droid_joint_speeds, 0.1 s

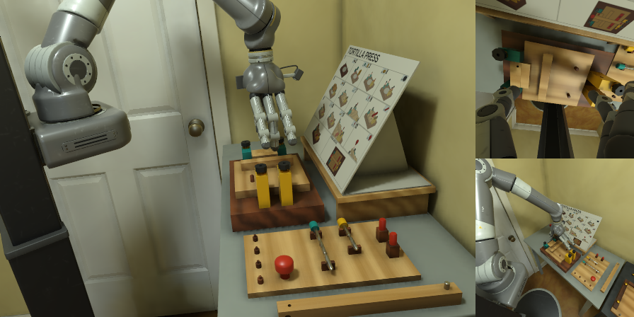R joints -21 37 -61 120 26 57 37, 453 -224 172, -3 -2 -100, -44 -90 4, 133, tips 0 -80 176, 30 124 157, 0 77 178, -30 125 157. Torso joints 861. Base. Camera -100 -926 461, 51 78 -36, 81 -58 -11

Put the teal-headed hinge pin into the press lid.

[0.93, -0.25, 0.42, -0.21, -0.44, -0.03, -1.56, 0.24, 0.000, 0.013, -0.001, 0.000, 0.000, 0.000, 0.000, -0.024, 0.000, 0.000, 0.000, 0.000, 0.000, 0.000, 0.000, 0.00]
